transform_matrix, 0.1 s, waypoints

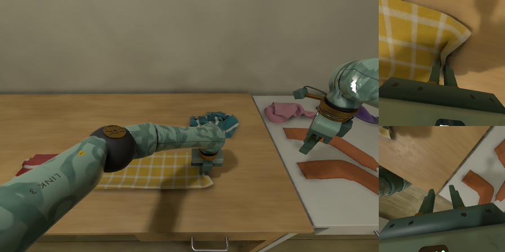R 437 -341 1031, 0 0 -100, 76 -65 0, 36. L 476 -58 814, 0 5 -100, 1 -100 -5, 11. Base. Head 0 45. Camera 136 0 1409, 71 0 -71, 0 -100 0
right matrix: 0.649 0.761 0.004 0.437 0.761 -0.649 -0.002 -0.341 0.001 0.005 -1.000 1.031; gripper: 0.036
left matrix: 1.000 0.008 0.003 0.476 0.008 -0.999 0.046 -0.058 0.003 -0.046 -0.999 0.814; gripper: 0.011
base: 0.000 0.000 0.000
head: 0.000 0.784

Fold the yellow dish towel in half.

right matrix: 0.646 0.763 0.002 0.437 0.763 -0.646 -0.002 -0.342 0.000 0.003 -1.000 1.031
left matrix: 1.000 0.006 -0.001 0.477 0.006 -0.999 0.043 -0.053 0.000 -0.043 -0.999 0.809; gripper: 0.007
head: -0.016 0.790
